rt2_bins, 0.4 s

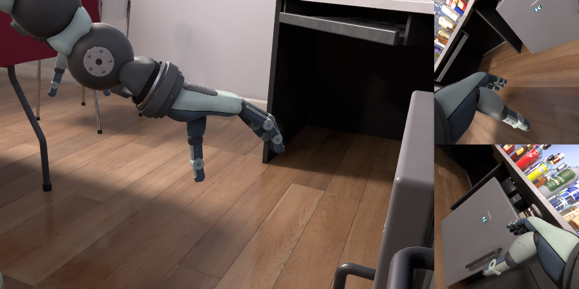R 582 -275 572, 38 -10 -92, 91 -10 39, 81, tips 12 -11 103, 18 89 104, 3 90 105, -10 90 102. L 426 122 569, -2 -2 -100, -100 -3 2, 81, tips 13 10 103, 18 -89 104, 3 -89 105, -11 -90 102. Camera 371 -748 778, 34 87 -34, 94 -35 5

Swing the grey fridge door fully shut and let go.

1 128 128 128 128 128 128 0 128 128 128 128 128 128 128 128 128 128 128 128 128 128 128 128 128 128 0 128 128 128 128 128 128 128 128 128 128 128 128
